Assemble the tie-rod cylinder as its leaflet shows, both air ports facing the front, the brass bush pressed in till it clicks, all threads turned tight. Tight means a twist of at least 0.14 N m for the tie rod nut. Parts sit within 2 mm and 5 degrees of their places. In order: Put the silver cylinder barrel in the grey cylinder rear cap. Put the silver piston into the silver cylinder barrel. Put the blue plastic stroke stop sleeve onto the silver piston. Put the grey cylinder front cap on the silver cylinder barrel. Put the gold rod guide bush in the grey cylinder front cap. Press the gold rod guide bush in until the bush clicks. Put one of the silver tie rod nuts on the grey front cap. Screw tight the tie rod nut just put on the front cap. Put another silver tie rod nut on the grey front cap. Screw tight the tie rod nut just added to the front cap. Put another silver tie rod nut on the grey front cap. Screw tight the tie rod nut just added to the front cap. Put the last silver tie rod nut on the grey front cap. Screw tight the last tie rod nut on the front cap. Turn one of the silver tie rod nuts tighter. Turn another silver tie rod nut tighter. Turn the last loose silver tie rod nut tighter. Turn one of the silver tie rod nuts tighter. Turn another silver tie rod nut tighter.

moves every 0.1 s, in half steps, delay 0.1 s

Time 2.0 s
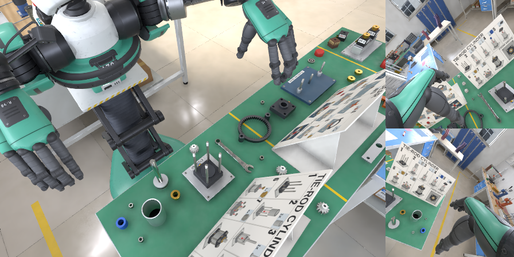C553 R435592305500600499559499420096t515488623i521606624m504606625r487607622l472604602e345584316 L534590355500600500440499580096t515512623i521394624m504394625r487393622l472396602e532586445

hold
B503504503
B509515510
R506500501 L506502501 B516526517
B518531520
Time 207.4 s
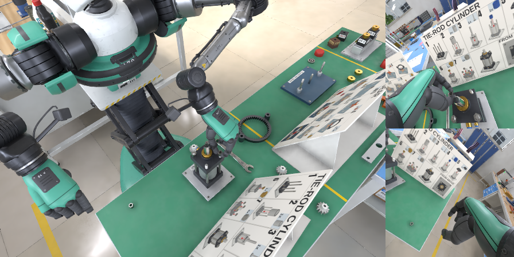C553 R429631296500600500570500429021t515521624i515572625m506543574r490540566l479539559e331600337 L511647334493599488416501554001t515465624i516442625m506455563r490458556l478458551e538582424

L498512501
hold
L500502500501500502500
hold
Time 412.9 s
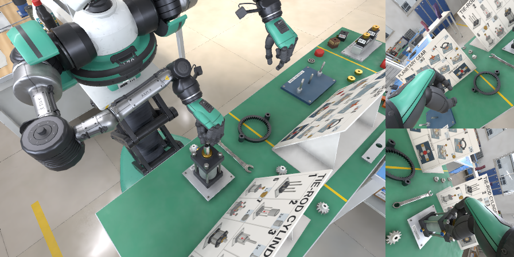C553 R503646345485593466591500458001t512537623i516563624m506544571r490540563l478539557e421602317 L561631406500600500443500582010t515471624i515436626m506457574r490460566l478461560e525600506

Rt504491501m500499503r500499503l500500502
R503496500t504489501i499502502m500500505 Lt500501500i500499500
R500476500t501495501r500500502l501500502
R500452500t499500500i500499500 L496498498
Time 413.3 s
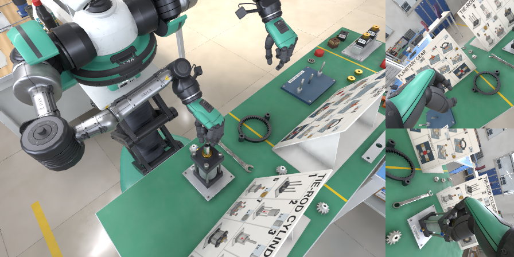C553 R504644345485593466591500458012t516527625i515565626m506543574r490540565l478539559e421601317 L561631406500600500443500582010t515471624i516435626m506457574r490460566l478461560e525600506

R499432498e503466500 L483494483500498497500
R491422494e496460498 L467488465504496495500
R464440474504504499500e463476483 L447482445505496494500
R434468454509508496500e426496470 L431480429506496491500
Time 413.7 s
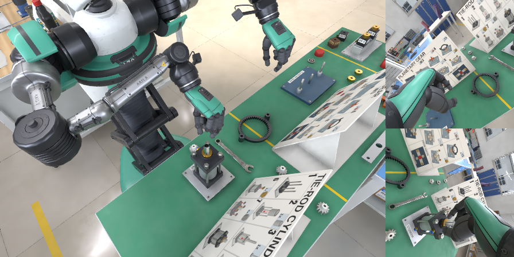C553 R502631344485593466591500458010t515529624i515564625m506543574r490540566l479539560e418595316 L556629401502600502441500581011t515472624i516435626m506457574r490460566l478461560e530598500

R415488441511512495500e401508466 L422482421507494490500
R410498437511512495500e391510473 L420486417508494491500
R411502439511512495500 L421492419509494491500
R412504441511510495500 L422498421507494490500
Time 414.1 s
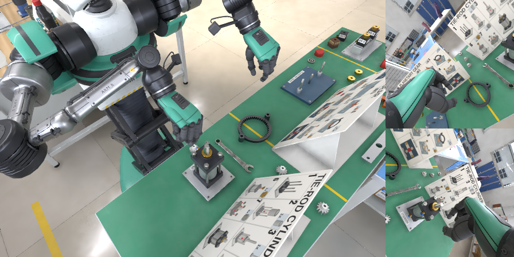C553 R484629332487596475587499451010t515529624i515564625m506544574r490540566l479539560e394597310 L540626384509599508438500579011t515472624i516435626m506457574r490460566l478461560e541588479

R411502439511510495500 L421500419506494491500
R409502440509512496500 L421498419507496492500e508452358
R409502440509512496500 L421498419509496491500e492452357
R411502439511512495500 L421500419507494490500e475458355
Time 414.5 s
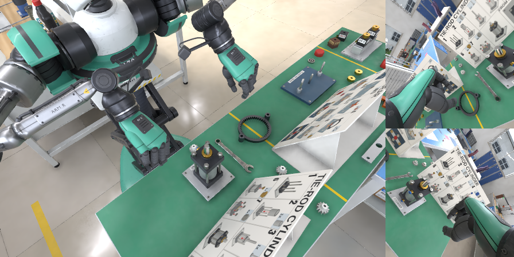C553 R465629319489598482583499444010t515529624i515564625m506544574r490540566l479539560e367599313 L524625367516598514435500576011t515472624i516435626m506457574r490460566l478461560e544578449

R411504439512512493500 L421502419507494490500
R412502441511512495500 L421502419507496490500
R413502442510510493500 L419504420507496492500
R416502443510510493500 L423506422507496492500e428492384
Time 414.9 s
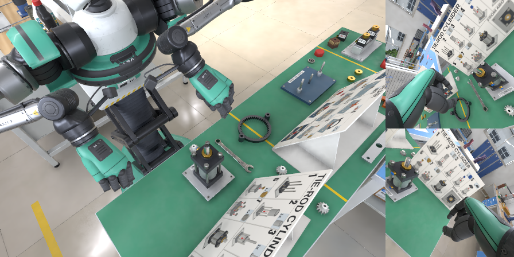C553 R444630304494599492577500437010t515529624i515564625m506544574r490540566l479539560e343597325 L505626348522595522431500573011t515472624i516435626m506457574r490460566l478461560e533574419

R420502445508510494500 L430520428507496492500e427500400
R425502448508510494500 L441538439505496494500e431510416
R433500455505510494500 L464556464502498496500
R443500463505508494500 L488564487
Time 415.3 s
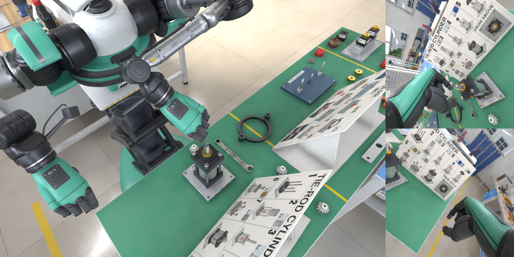C553 R429631294498600498573500432010t515529624i515564625m506544574r490540566l479539560e330594338 L493632335526593527429499570011t515472624i516435626m506457574r490460566l478461560e520576402

R458500474505506496500 L500554500
R474500482 L501534502
R487500489 L501516502
R495500496
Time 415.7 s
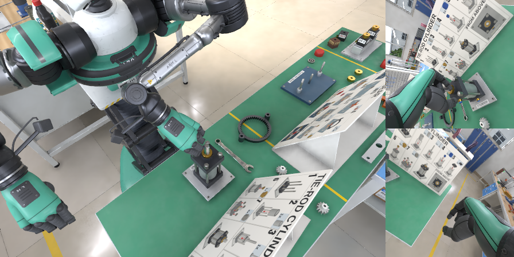C553 R421631289500600500571500429010t515529624i515564625m506544574r490540566l479539560e327593343 L492642335526593527429500571011t515472624i516435626m506457574r490460566l478461560e520580400

hold
hold
hold
hold
L500500500
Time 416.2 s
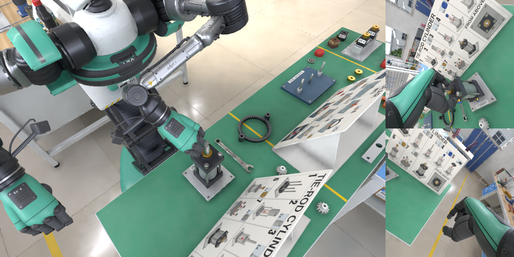C553 R421631289500600500571500429010t515529624i515564625m506544574r490540566l479539560e327593343 L492642335526593526429500571011t515472624i516435626m506457574r490460566l478461560e520580400

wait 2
L500500500500508500500t500499500i500501500
L498502501500516500500
L500502503500526500500
L500502503500534500500t500499500
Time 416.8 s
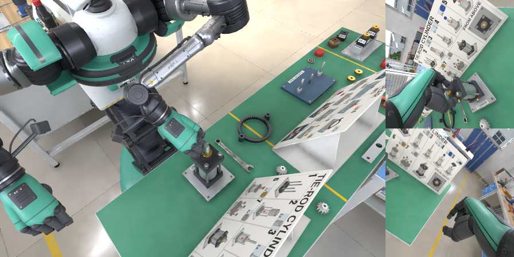C553 R421631289500600500571500429010t515529624i515564625m506544574r490540566l479539560e327593343 L492642335528593524435500576010t515471624i516436626m506457574r490460566l478461560e522580402

L501502504500536500500
L501502504500536500500e524490529
Re499510498 L500504503500538500500
L498504504500538500500
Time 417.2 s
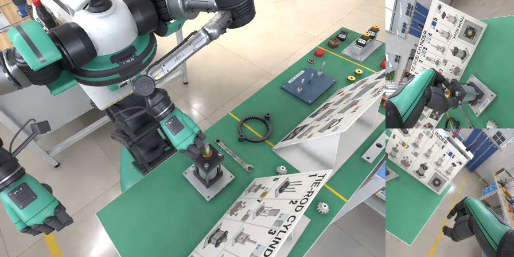C553 R421631289500600500571500429010t515529624i515564625m506544574r490540566l479539560e327593343 L493643335534593516458500591009t515470624i516436626m506457574r490460566l478461560e527578408

L498504504500536500500
L501504504500534500500
L502506503500528500500
L501510502500520500500
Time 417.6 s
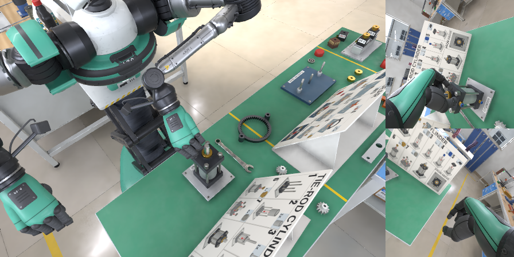C553 R421631289500600500571500429010t515529624i515564625m506544574r490540566l479539560e327594343 L493644335538592506486500599009t515470624i516436626m506457574r490460566l478461560e532579414

L498516501500510500500
L500520500500504500500
L500512500
L500504500
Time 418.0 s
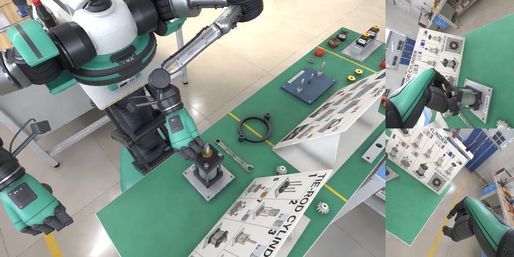C553 R421631289500600500571500429010t515529624i515564625m506544574r490540566l479539560e327594343 L493647335538592504491500600009t515470624i516436626m506457574r490460566l478461560e533581415

hold
hold
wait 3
L501502502500516500500t500495500i500506500
L501504502500530500500
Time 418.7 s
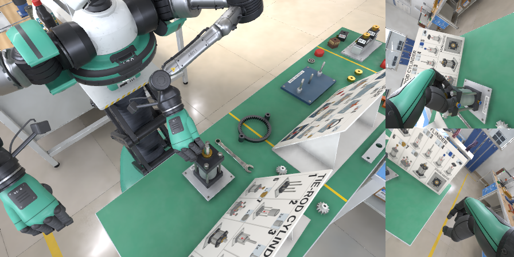C553 R421631289500600500571500429010t515529624i515564625m506544574r490540566l479539560e327594343 L492648335538592502495500600008t515470624i516437626m506457574r490460566l478461560e533581416

L501504502500524500500t500495500i500506500
L500500500t500495500i501506500
Lt499500500i501507500
Lt500490497i502512496l501500499
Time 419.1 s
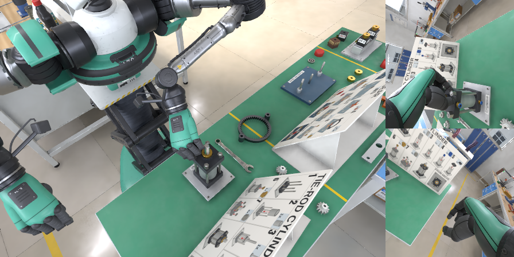C553 R421631289500600500571500429010t515529624i515564625m506544574r490540566l479539560e327594343 L492648335538592498506500600002t515466625i516441627m506457574r490460566l478461560e535582418

L502502499t503469486i506530484m500500497r500499498l501499498
Lt507453471i510543468r500500497l501500497
Lt508450466i511546464m500500497
L500502500500502500500t508450466i512546464m500500497r500500497l500500497
